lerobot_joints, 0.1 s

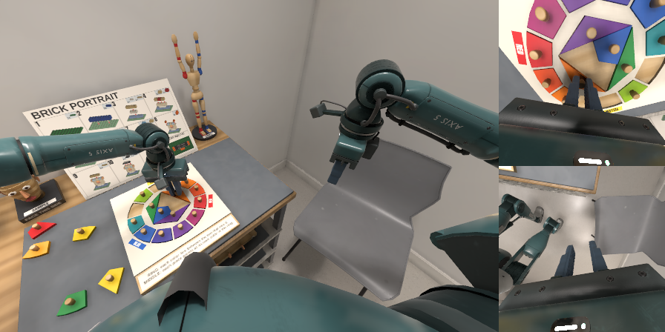R joints 62 69 -51 126 -90 106 9, 352 -291 205, 0 0 -100, 71 -70 -1, 28. L joints 88 24 -110 79 -87 70 -135, 520 121 53, 0 0 -100, 17 99 0, 11. Torso joints 402. Base. Camera 108 -20 532, 69 -17 -71, -24 -97 0
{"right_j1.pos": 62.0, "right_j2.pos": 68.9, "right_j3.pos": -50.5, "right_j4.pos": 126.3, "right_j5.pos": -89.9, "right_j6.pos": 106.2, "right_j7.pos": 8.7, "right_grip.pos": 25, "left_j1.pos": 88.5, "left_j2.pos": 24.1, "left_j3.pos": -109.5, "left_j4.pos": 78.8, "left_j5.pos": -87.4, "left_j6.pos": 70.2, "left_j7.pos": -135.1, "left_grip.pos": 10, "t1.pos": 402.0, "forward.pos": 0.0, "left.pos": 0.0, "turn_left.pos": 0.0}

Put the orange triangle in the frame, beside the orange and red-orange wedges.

{"right_j1.pos": 62.0, "right_j2.pos": 68.9, "right_j3.pos": -50.5, "right_j4.pos": 126.3, "right_j5.pos": -89.9, "right_j6.pos": 106.2, "right_j7.pos": 8.7, "right_grip.pos": 25, "left_j1.pos": 88.5, "left_j2.pos": 24.1, "left_j3.pos": -109.5, "left_j4.pos": 78.8, "left_j5.pos": -87.4, "left_j6.pos": 70.2, "left_j7.pos": -135.1, "left_grip.pos": 24, "t1.pos": 401.9, "forward.pos": 0.0, "left.pos": 0.0, "turn_left.pos": 0.0}
